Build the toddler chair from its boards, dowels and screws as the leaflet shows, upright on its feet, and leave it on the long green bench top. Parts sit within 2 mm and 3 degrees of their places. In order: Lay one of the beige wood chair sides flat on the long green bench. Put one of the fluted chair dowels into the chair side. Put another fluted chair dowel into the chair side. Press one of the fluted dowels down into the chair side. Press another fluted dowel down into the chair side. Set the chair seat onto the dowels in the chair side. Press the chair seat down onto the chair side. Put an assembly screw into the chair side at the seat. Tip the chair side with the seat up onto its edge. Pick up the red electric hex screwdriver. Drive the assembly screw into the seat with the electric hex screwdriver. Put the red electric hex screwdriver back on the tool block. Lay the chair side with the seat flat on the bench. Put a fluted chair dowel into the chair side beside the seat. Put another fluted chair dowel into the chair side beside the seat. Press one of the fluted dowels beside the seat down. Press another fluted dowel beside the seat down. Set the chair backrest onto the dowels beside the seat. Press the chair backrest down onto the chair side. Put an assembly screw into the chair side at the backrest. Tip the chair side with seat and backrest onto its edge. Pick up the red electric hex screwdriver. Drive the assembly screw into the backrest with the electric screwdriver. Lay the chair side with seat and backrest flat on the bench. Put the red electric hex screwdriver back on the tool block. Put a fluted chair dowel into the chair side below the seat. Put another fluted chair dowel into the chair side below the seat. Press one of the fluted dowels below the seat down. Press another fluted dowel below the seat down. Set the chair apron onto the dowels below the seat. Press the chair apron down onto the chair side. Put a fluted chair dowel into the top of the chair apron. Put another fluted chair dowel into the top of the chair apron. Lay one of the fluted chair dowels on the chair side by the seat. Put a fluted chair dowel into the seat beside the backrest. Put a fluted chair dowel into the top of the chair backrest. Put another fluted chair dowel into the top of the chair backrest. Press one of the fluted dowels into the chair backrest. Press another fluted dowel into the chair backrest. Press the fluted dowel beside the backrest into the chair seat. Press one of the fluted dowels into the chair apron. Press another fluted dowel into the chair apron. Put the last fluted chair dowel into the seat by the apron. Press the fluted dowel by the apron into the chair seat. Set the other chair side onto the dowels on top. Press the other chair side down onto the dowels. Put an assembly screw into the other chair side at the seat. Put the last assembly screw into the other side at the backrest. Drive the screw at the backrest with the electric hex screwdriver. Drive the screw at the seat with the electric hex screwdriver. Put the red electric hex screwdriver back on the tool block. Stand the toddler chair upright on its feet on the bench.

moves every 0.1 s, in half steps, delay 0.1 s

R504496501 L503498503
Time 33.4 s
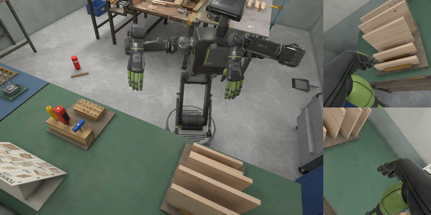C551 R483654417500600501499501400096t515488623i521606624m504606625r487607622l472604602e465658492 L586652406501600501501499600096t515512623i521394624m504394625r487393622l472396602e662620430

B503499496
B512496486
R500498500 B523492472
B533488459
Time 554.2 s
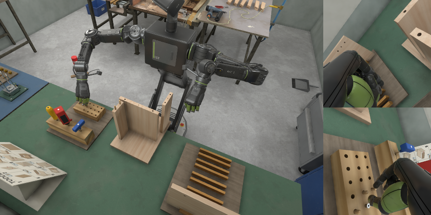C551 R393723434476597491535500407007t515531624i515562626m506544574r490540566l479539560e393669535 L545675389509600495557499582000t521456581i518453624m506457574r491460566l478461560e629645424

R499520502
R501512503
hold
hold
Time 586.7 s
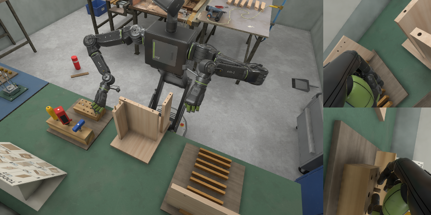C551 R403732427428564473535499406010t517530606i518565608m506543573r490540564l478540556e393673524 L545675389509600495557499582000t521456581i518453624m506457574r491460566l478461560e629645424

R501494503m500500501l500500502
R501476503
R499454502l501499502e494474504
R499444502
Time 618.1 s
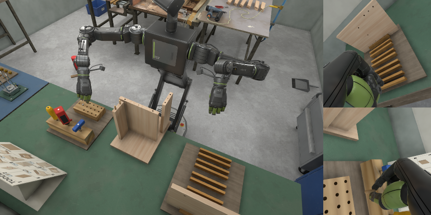C551 R404701422475596491535500406000t515538625i517556626m506545563r490543556l478542551e391657523 L573675386509600498522500597000t521456581i518453624m506457574r491460566l478461560e640651440

R569422478499500497500
R568424476
R567426477
R567422477 L499500502
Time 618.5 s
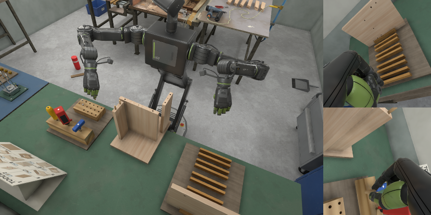C551 R419685417476597490535499406000t515538625i517556626m506545563r490543556l478542551e391651513 L577675386510599499517499599000t521456581i518453624m506457574r491460566l478461560e641652442

R567422477
R570422476
R570424476e525454437
R570426476e532448437
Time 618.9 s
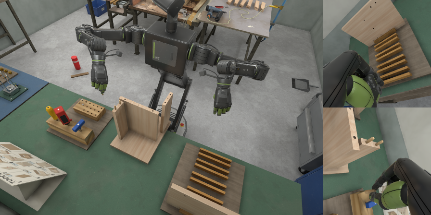C551 R434669411476597490535499406000t515538625i517556626m506545563r490543556l478542551e395644500 L577675386510599499517499599000t521456581i518453624m506457574r491460566l478461560e641652442

R574432476e536452437
R582446473e544456434
R587458470t502511496
R591474467
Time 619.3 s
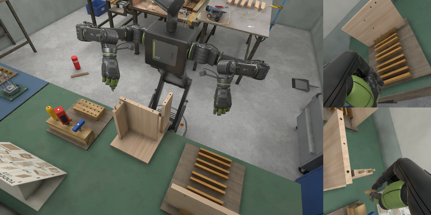C551 R451656405476597490535500406000t515538625i517556626m506545563r490543556l478542551e403633486 L577675386510599499517499599000t521456581i518453624m506457574r491460566l478461560e641652442

R594488464
R596502465
R596510465e565484440
R593512466e570486444 L499496504
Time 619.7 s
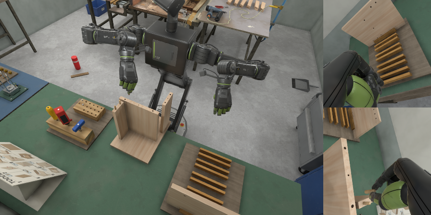C551 R472654397476597491535500406000t515538625i517556626m506545563r490543556l478542551e416628471 L577675385510599499517499599000t521456581i518453624m506457574r491460566l478461560e641652442

R593510466e574490446
R596512465e579494448
R591514467
R560528479
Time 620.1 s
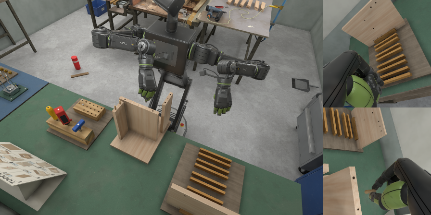C551 R492657388475597491535500406000t515538625i517556626m506545563r490543556l478542551e432626459 L577675386510599499517499599000t521456581i518453624m506457574r491460566l478461560e641652442

R530538490
R507526499
R500508504
hold
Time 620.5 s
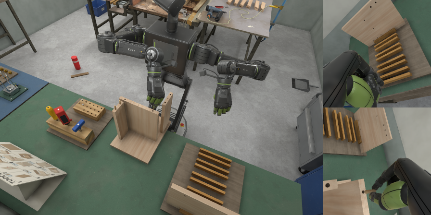C551 R499663385475596491535500406000t515538625i517556626m506545563r490543556l478542551e439628454 L577675386510599499517499599000t521456581i518453624m506457574r491460566l478461560e641652442

hold
hold
R499498502
hold
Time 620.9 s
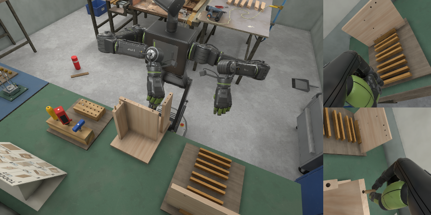C551 R499663386476596490535499406000t515538625i517556626m506545563r490543556l478542551e439628454 L577675386510599499517499599000t521456581i518453624m506457574r491460566l478461560e641652442

R497498503
hold
R497498503
hold
R499498504
R499504502
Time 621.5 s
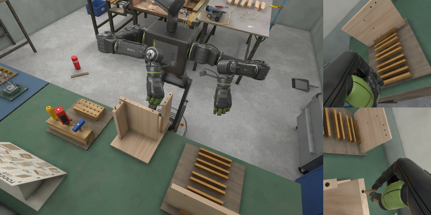C551 R499663385476596490535499406000t515538625i517556626m506545563r490543556l478542551e438629454 L577675386510599499517499599000t521456581i518453624m506457574r491460566l478461560e641652442

R498512499
R497514497
R498508499
hold
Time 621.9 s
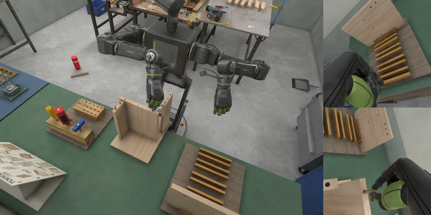C551 R498666385475596490535500406000t515538625i517556626m506545563r490543556l478542551e438630454 L577675386510599499517499599000t521456581i518453624m506457574r491460566l478461560e641652442

hold
hold
Rt503511497
hold
hold
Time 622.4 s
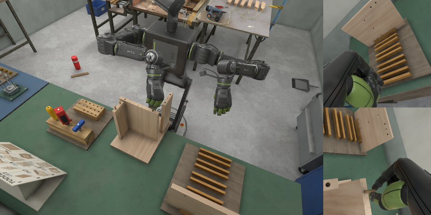C551 R498666385476596490535500406000t516538625i517556626m506545563r490543556l478542551e438630454 L577675386510599499517499599000t521456581i518453624m506457574r491460566l478461560e641652442

hold
R499502504
R499508504
R499510502
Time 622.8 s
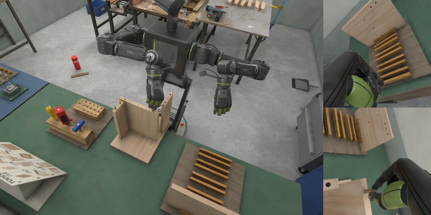C551 R498667385476596490535500406000t516538625i517556626m506545563r490543556l478542551e438630454 L577675386510599499517499599000t521456581i518453624m506457574r491460566l478461560e641652442

R499508502
R500506504
hold
hold
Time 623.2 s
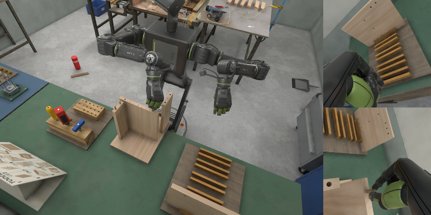C551 R498668384476596490535499406000t516538625i516556626m506545563r490543556l478542551e438631454 L577675386510599499517499599000t521456581i518453624m506457574r491460566l478461560e641652442

Rt501505498i501494498
Rt501500500i500499500
Rt500498500i500502500
Rt500496500i499504500
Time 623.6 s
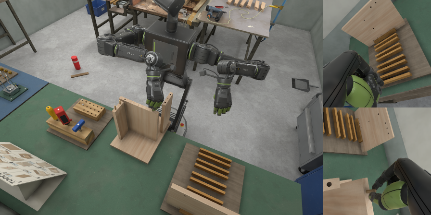C551 R498668384475596490535499406000t516537625i516557626m506545563r490543556l478542551e438631454 L577675386510599499517499599000t521456581i518453624m506457574r491460566l478461560e641652442

Rt500493499i499507499m500500502r500499502l500499501
Rm500500504r500499504l501497503
Rt500497500i500502500m500499504l501498505
Rm500499507r500499506l501499503
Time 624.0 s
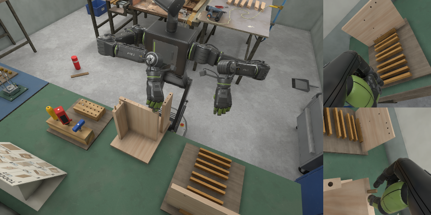C551 R498669385476596490535500406008t516531624i515563625m506545566r490542559l478539553e438631454 L577675386510599499517499599000t521456581i518453624m506457574r491460566l478461560e641652442

R493484506i500499500m500500504r500499505l501500502
R483460510t499501500m500501504r500499505l500500502
R462452526m500500502r500500502l500500502e471476523
R432464542m500500502r500500501l500500502e441484539
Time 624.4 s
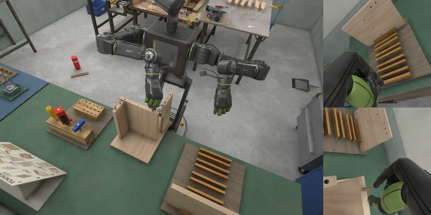C551 R496663386476596490535499406008t515531625i516563625m507544571r490540565l478539557e437630455 L577675385510599499517499599000t521456581i518453624m506457574r491460566l478461560e641652442

R413476551m500500502r500500501e424496549
R407482555l501500502e424502556
R407482553m500500501e429504560
R409482554l500500501e433504564
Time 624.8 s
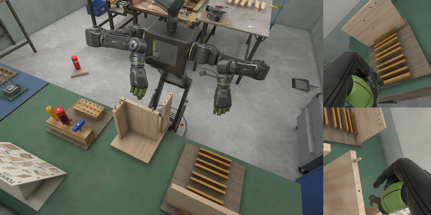C551 R478659397476596490535499406007t515531624i516563625m507544574r490540566l479539559e422628465 L577675386510599499517499599000t521456581i518453624m506457574r491460566l478461560e641652442

R409482554
R409486554
R407496553
R407508553
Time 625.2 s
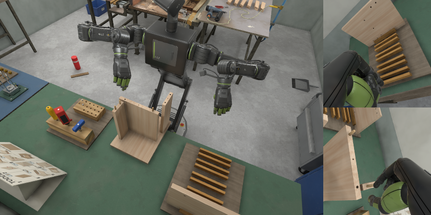C551 R458656408476596490535499406007t515531624i516563625m507544574r490540566l478539559e407630480 L577675386510599499517499599000t521456581i518453624m506457574r491460566l478461560e641652442

R413526551
R419542547
R423556540e466536579
R429566538
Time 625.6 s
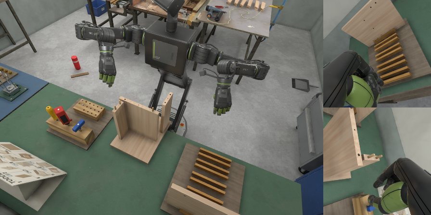C551 R440663418476597490535499406007t515531624i516563625m507544574r490540566l478539559e396638497 L577675386510599499517499599000t521456581i518453624m506457574r491460566l478461560e641652442

R433572538
R434574536
R434574536
R434574536
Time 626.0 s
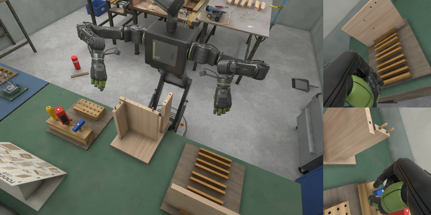C551 R425679425476597490535499406007t515531624i516563625m507544574r490540566l478539559e392647514 L577675386510599499517499599000t521456581i518453624m506457574r491460566l478461560e641652442

R436574537
R434572536
R434572536
R434574536
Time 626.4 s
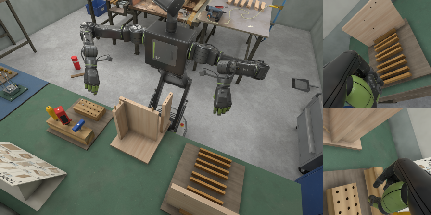C551 R411695433476597490535499406007t515531624i516563625m507544574r490540566l478539559e391653529 L577675386510599499517499599000t521456581i518453624m506457574r491460566l478461560e641652442

R436574537
R436574537
R434574536501500503500
R434574536
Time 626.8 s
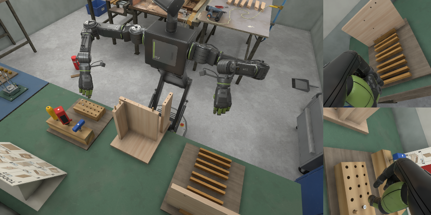C551 R397712441476597490535499406007t515531624i516563625m507544574r490540566l478539559e393656540 L577675386510599499517499599000t521456581i518453624m506457574r491460566l478461560e641652442

R450556527500500500500
R477526514
R497504503
hold
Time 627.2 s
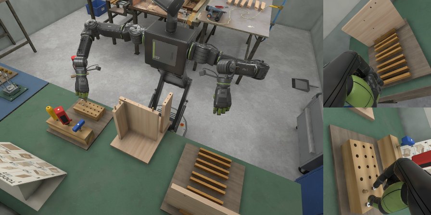C551 R389722445476597490535499406007t515531624i516563625m507544574r490540566l478539559e394657544 L577675386510599499517499599000t521456581i518453624m506457574r491460566l478461560e641652442

hold
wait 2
R503498499
hold
hold
